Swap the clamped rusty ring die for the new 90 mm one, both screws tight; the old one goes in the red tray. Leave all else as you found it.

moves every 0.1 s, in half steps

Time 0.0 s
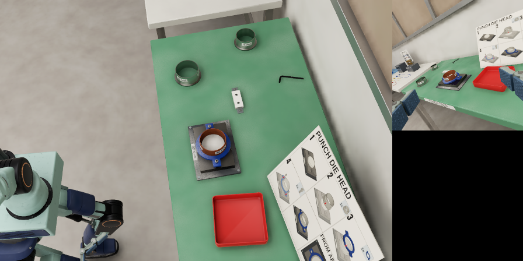C558 R427799344565511575574514434138e351720331

hold
B501502500
B503506500
B505512500
B508519500
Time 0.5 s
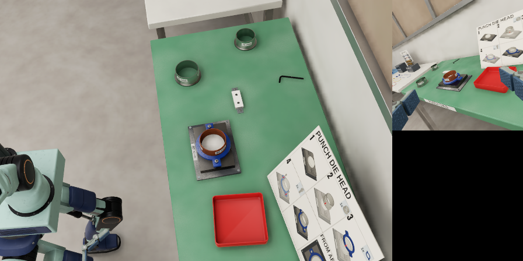C558 R428799347565511575574514434138e352720333

B511525500
B512528501
B513531501
B515533500
B516535500
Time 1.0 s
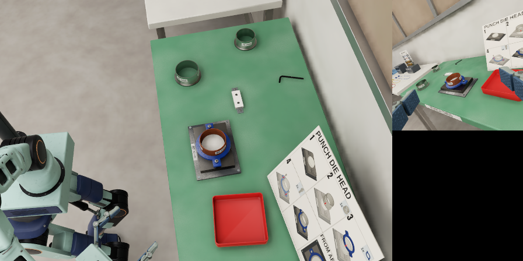C558 R435799365565511575574514434138e358720350

B515534501
B514533501
B512529500
B511525500
B509521500
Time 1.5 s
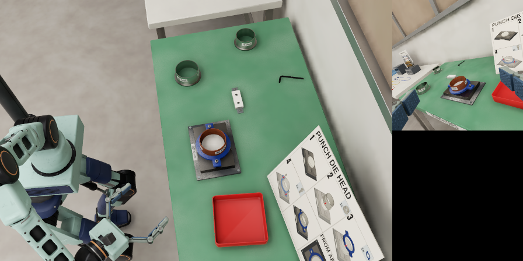C558 R441799381565511575574514434138e365720367

B507516500
B504509500
hold
hold
hold
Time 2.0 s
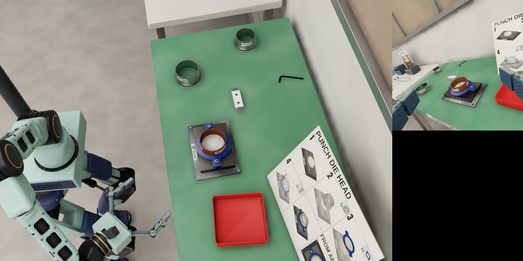C558 R442799385565511575574514434138e367720372

hold
R502502502500500502500
R508508509502496510500
R516514519502490520500
R527526534500486535500
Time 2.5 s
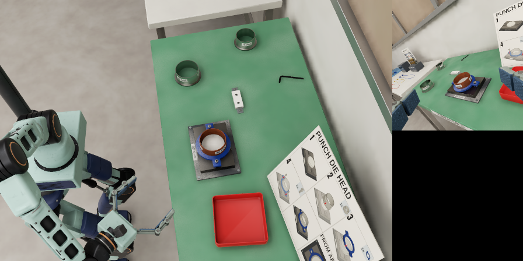C558 R445802388559517579575524438138e370719372

R532534543497482547500
R536540550492480556500
R537544554486480564500
R537544554477482563500
R538542548471484560500
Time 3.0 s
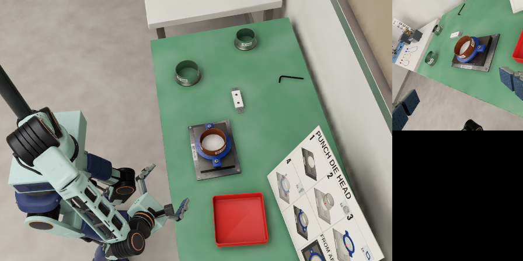C558 R454813402525552582563556446138e388716383

R541540547462488556500
R547540546453490552500
R553534545447492543500
R564528547443494533500
R573520553441498521500
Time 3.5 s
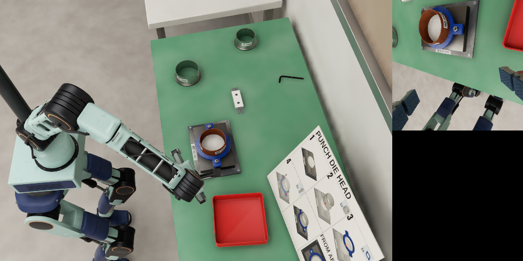C558 R469823414491587549545547424138e406714405

R579512560443498511500
R578500569447500500500
R573492574453500490500e514494587
R560484570463500487500e504492573
R551482566471500487500
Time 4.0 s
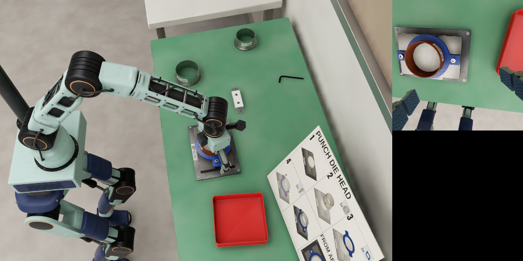C558 R488821433494600508546510412138e414713429

R536484552481500487500
R520490533488500490500
R509494515
hold
R500502500
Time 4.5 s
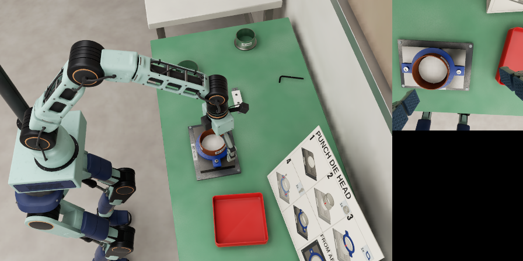C558 R493819439500600500546500411138e413712437

hold
R498502500500500500460
R498510498500500500460
R495518497500500500460
R493522497500500500460
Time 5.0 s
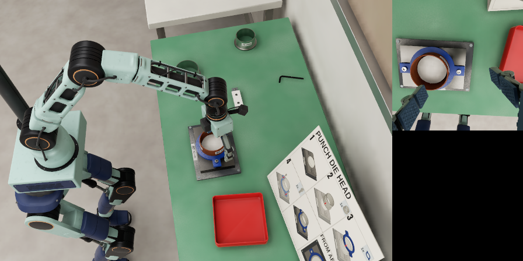C558 R492821439500600500546500411113e414713437

R495522497500502500460
R493522497500502500460
R493522497500500500460
R495522497500500500460
R495522497500500500465
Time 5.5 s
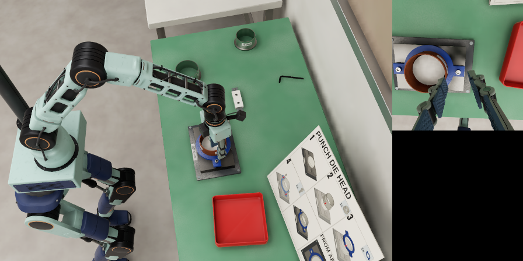C558 R491828438500600500545500411034e415714437

R494522499
R494522499
R496522499
R495524497
R495530497
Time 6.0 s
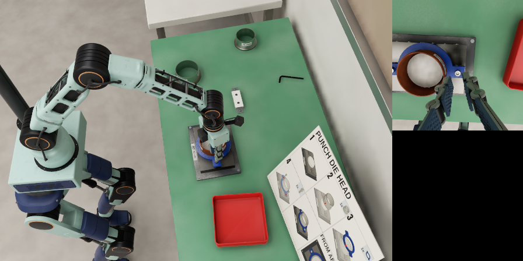C558 R489835437500600500545500411020e417715437

R498536498
R498538500500502500500
R500534502
R500520500
hold
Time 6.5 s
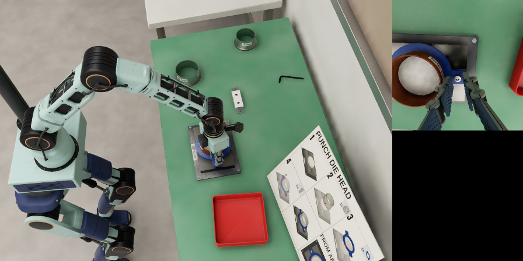C558 R489843437500600500545500411020e420718437

R500500500
hold
hold
R500504500
R500510500
R500512500
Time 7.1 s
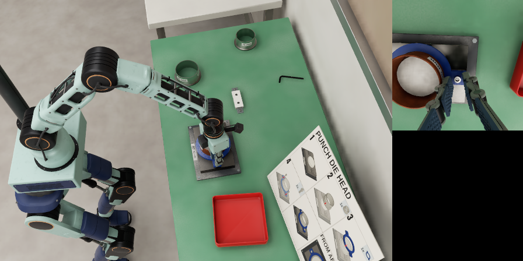C558 R489844437500600500545500411020e421719437

R500510500
R500506502
R500504502
R500502502500500500486
hold
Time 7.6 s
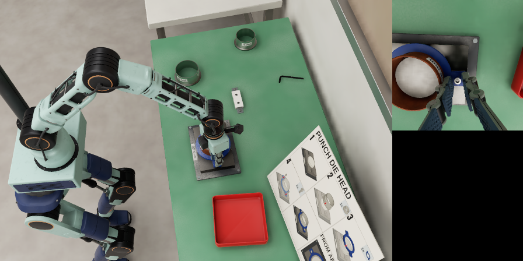C558 R489845437500600500545500411014e421720437

hold
hold
hold
hold
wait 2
R498500500500474500500e499500486
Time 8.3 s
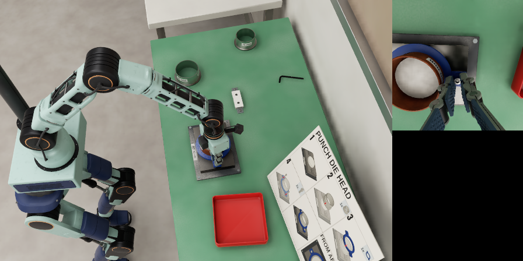C558 R489845437500600500545500411011e421720437

R498500500500446500500
R498500500500418500500
R498500500500394500500
R498500500500384500500e500504457
R498500500500384500500
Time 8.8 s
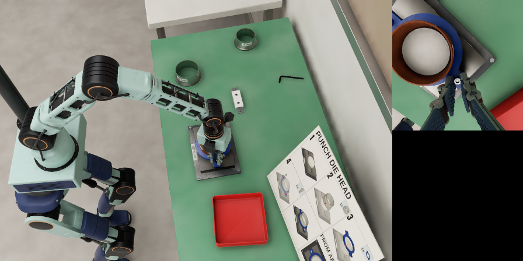C558 R489845437500600499592500461011e421720429

R498500500502382502500
R500500500500384502500
R498500500500384502500
R498500500500384500500e502512455
R498500498502384502500
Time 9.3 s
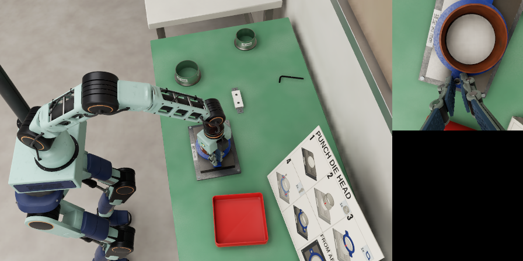C558 R489845438500600499575501566011e421722419

R500500498502384502500
R500500498500384500500
R500500498500382500500
R500500500500384500500e502520459
R500500500500386500500
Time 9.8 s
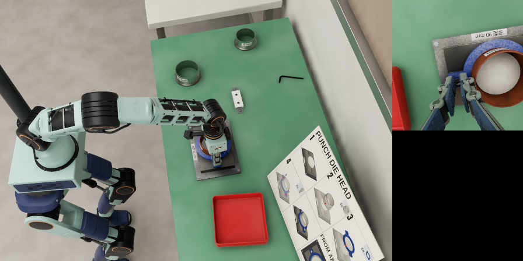C558 R489845437500600499463501593010e422726408

R500500500500382500500
R500500500500380500500
R500500500502384502500e502530459
R500500500500384502500
R498500500500386500500
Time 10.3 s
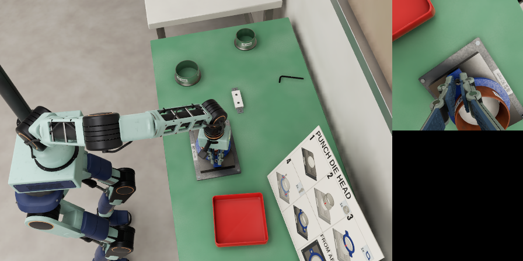C558 R489845437500600499400500507010e422733398

R498500500502382500500e500530465
R498500500502384502500
R496500501500388502500e502532469
R496500501500406500500
R496500499500438500510
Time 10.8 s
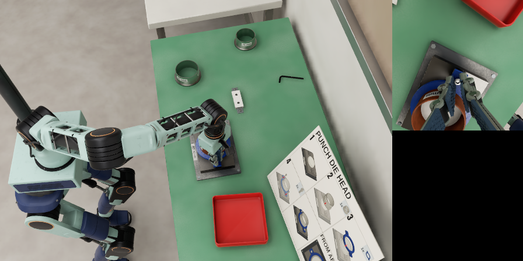C558 R489845438500600499443500418010e423741391

R496500499500488502505
R496500499500540502500
R500500502502582500500e497482515
R500500500500606500500
R500500500500614500500
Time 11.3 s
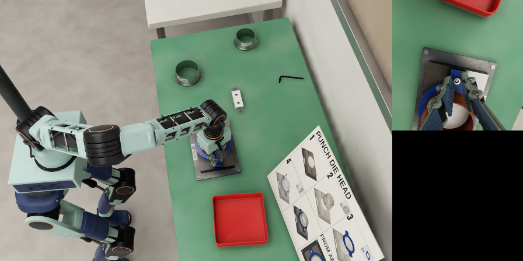C558 R489845438500600500420500439016e422738393

R500500500498618500500e499472529
R500500500500620500500
R502500500500620500500
R500498500500618500500
R500498500500618500500e498478535
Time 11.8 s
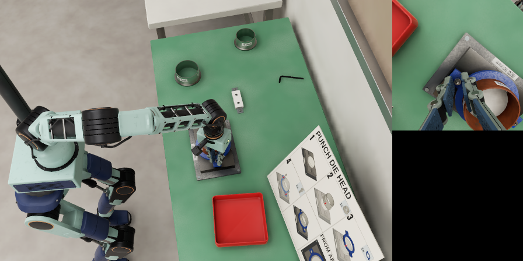C558 R489845437500600500417500555016e422730402

R500500500500616500500
R500500502500614500500
R500500502500618500500
R500500500500618500500e500484535
R500500500500618500500
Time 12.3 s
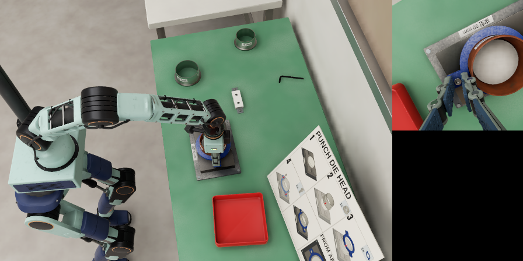C558 R489845438500600500514500599016e421724413

R500500500500616500500
R500498502500616500500
R500500500500616500500e500490535
R502500500500618500500
R500500500500616500500
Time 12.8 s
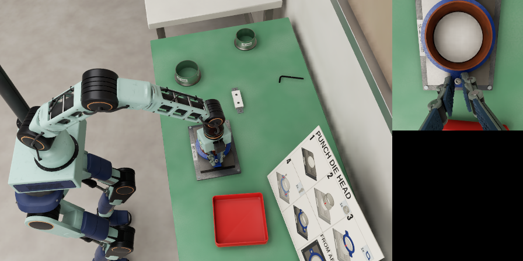C558 R489845437500600500591500542016e421721423

R500500500500618500500
R500500500500616500500e498496535
R500500500500616500500
R500500500500612500500
R500500500498594500500
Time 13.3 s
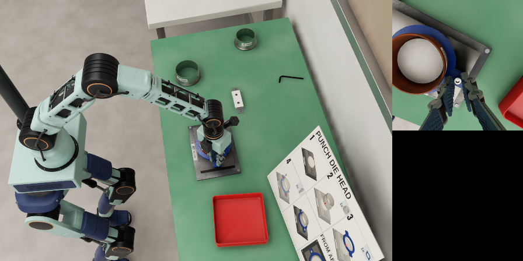C558 R489845437500600500570500429016e421719433

R500500500498562500491
R500500500500510500500
R500500500500460500500e500500480
R498500500500420500500
R498500500500392500500
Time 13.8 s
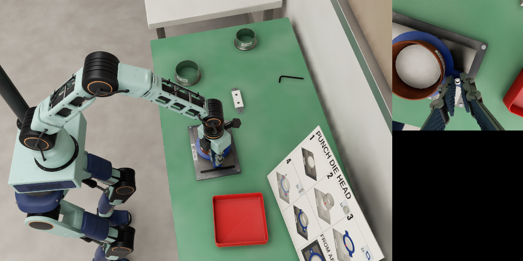C558 R489845437500600500575500434011e421719433

R498500500500386500500
R500500500500384500500
R500500500500382502500e502508455
R498500500500384502500
R498500500500384502500
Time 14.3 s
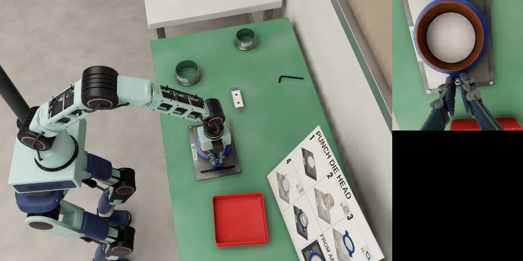C558 R489845437500600499593500538010e421721423

R498500500500384502500
R498500500502382502500e502514455
R498500498502382502500
R498500498500384502500
R498500498500384500500e500520457
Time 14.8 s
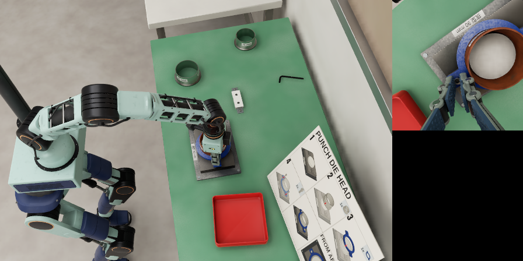C558 R489845438500600499506501600010e422724412

R498500498500384500500
R498500498500384502500
R498500498500384502500
R498500498500384502500e502526459
R498500498500382500500
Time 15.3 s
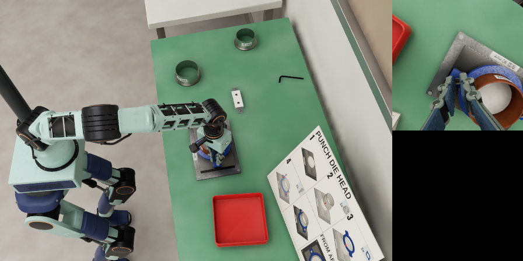C558 R489845438500600500413500549010e422730402

R498500498500384500500
R498500498500384502500e502530465
R498500498500382502500
R498500498500382500500
R498500498500386500500e501530471
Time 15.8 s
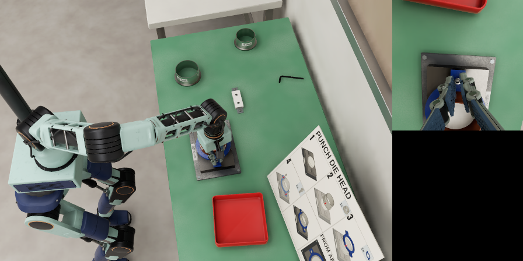C558 R489845438500600500412500453010e422738393

R498500498500408502500
R498500498500436502500
R498500498500466500500
R498500498500488500500
hold
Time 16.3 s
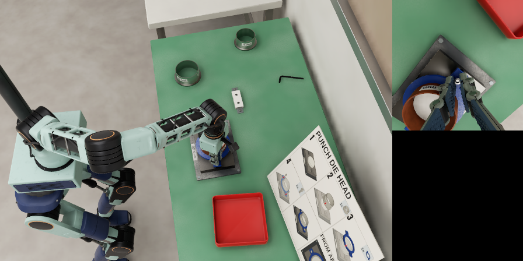C558 R489845438500600500458500409010e423742390

hold
R498500498500526500510
R498500498500556500505
R498500498500584502500e501484516
R500500500500606502500
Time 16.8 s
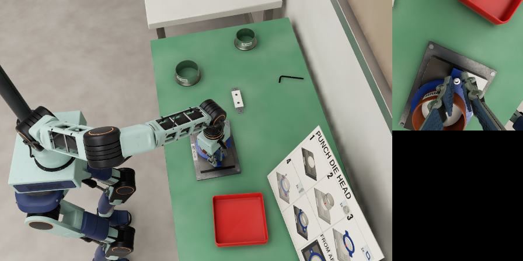C558 R489845438500600500427500432016e422739392

R500500500500616500500
R500500500498616500500e497472529
R500500500500618500500
R502500500500616500500
R500498500500618500500
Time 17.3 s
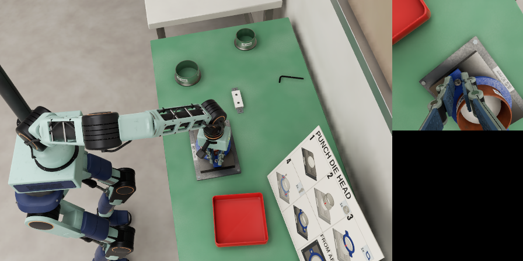C558 R489845437500600500406500535016e422731400

R500498502500618500500e498478531
R500500500500618500500
R500500500500616500500
R500500500500614500500
R500500500500618500500e501482536
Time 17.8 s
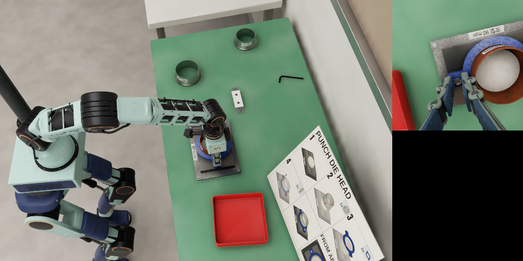C558 R489845437500600500490500600016e421725410

R500500502500618500500
R500500500500616500500
R500498500500616500500
R500500500500618500500e498490535
R500500500500616500500
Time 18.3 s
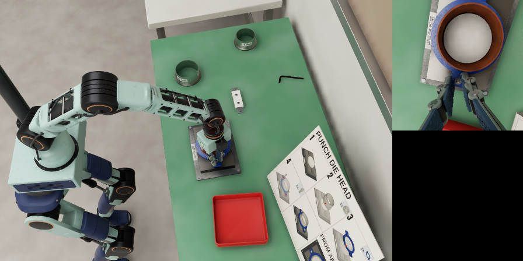C558 R489845437500600500586500551016e421721421

R500500500500616500500
R500500502500618500500
R500500500500614500500e500496535
R500500500500618500500
R500500500500612500500
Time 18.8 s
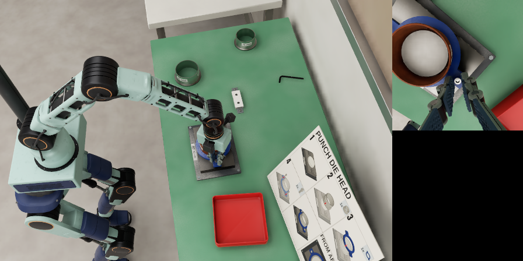C558 R489845437500600500583500445016e421719431

R500500502498590500500
R500500500498562500491e501500516
R500500500500510500500
R500500498500460500500
R498500500500418500500
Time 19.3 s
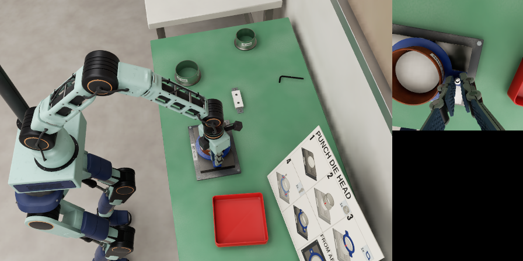C558 R489845437500600500561500421011e421719434

R500500500500392500500
R500500500500384500500
R500500500500384500500e500506457
R498500500500382502500
R498500500500382502500
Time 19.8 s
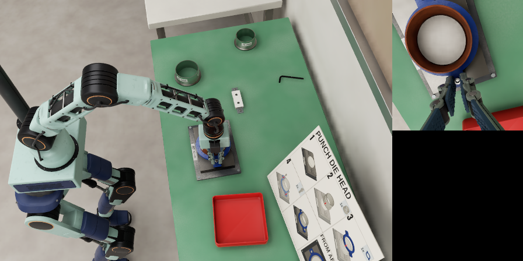C558 R489845437500600499599500517010e421720424

R498500500500384502500
R498500500502382502500
R498500500502384502500e502514455
R498500500500382500500
R498500500500380500500
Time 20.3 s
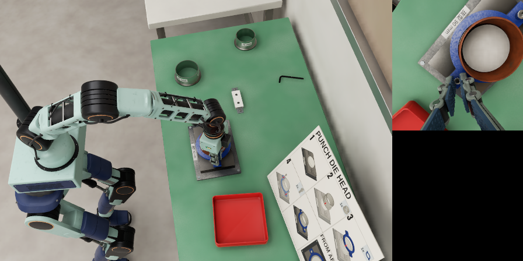C558 R489845438501600499529500596010e421723414

R498500498500382502500e502522455
R498500498500386502500
R498500498500384502500
R498500498500384502500
R498500498500384500500e503526461
